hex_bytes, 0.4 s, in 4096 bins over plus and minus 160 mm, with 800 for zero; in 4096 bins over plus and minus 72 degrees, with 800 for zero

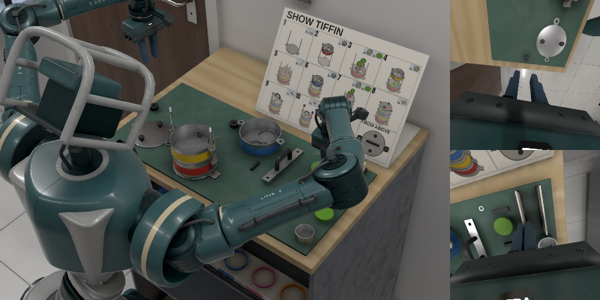R 213 1125 1135, 10 99 12, 77 0 -63, 2. L -259 979 1449, 1 100 0, -72 0 -69, 22. Base. Camera 1177, -4 68 73, 100 6 0

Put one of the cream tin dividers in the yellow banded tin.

73C5CF50B800800800FFF800800800800800800CC3800800800
